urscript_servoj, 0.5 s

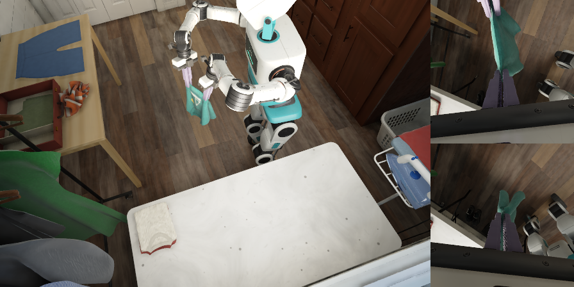R joints 93 30 -80 99 -84 88 -56, 466 -59 1037, 6 21 -98, -81 -56 -17, 6. L joints 124 27 -109 124 -82 67 36, 390 54 1037, 27 -9 -96, -81 -55 -17, 5. Torso joints 389. Base. Camera 439 983 2115, -3 -51 -86, -98 19 -7
servoj([1.6225, 0.5296, -1.3979, 1.7248, -1.4741, 1.5400, -0.9756]) # right
rq_move(242) # right
servoj([2.1621, 0.4753, -1.9023, 2.1581, -1.4317, 1.1744, 0.6352]) # left
rq_move(245) # left
set_torso([0.389])
set_base([0.000, 0.000, 0.0000])

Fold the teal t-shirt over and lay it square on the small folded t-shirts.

servoj([1.6227, 0.5208, -1.4000, 1.7168, -1.4759, 1.5408, -0.9747]) # right
rq_move(241) # right
servoj([2.1606, 0.4784, -1.9032, 2.1575, -1.4332, 1.1729, 0.6301]) # left
rq_move(252) # left
set_base([0.047, 0.000, 0.0009])
